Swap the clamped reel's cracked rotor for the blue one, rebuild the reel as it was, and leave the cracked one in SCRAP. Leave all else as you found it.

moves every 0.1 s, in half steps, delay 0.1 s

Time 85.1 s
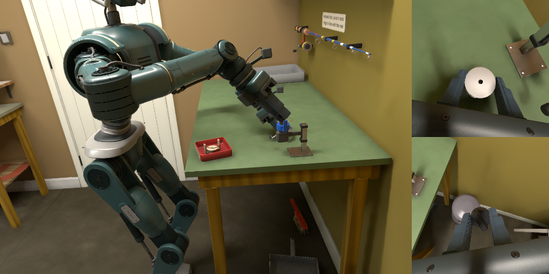C524 R547573428566575489534458416028e457535382 L569619507557574464447500415044e508565595

L501408502500486500500e516456504
L503392503500484500500
L501390502500484500500
L498388494500482500500
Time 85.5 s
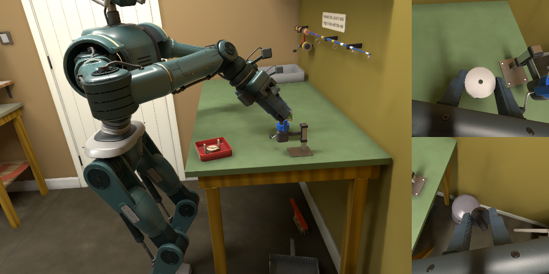C524 R547573428566575489534458416028e457535382 L569599508560574470456500410044e511557595

L493398483500478500500
L486418458500474500500
L478442436500472500500e531468410
L472472416500472500500
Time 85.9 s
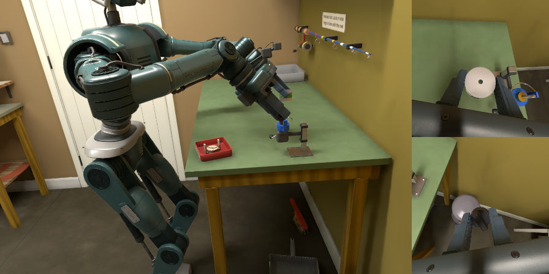C524 R547573428566575489534457416028e457535382 L567580502564574480471500404044e516549588

L470494409500472500500
L471506419500478500500
L478506438500484500500
L486506456500492500500
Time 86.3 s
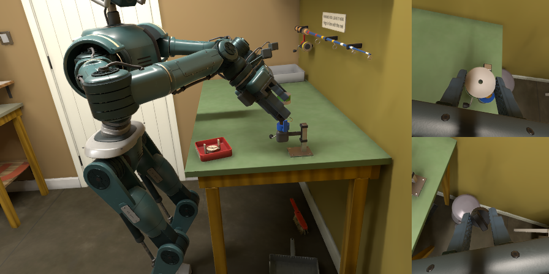C524 R547573428566575489534458416028e457535382 L561579485566574492488500401044e519547566

L489504468
L493502481
hold
hold
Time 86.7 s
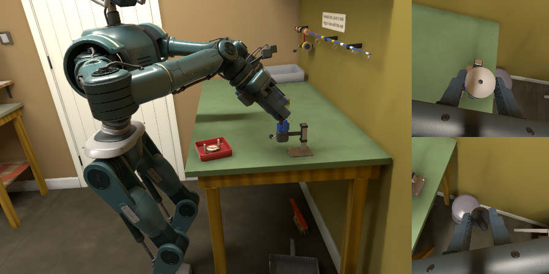C524 R547573428566575489534458416028e457535382 L559579479567574494491500400044e519547557

hold
L500504500
L502508499
L502512499
L500512500
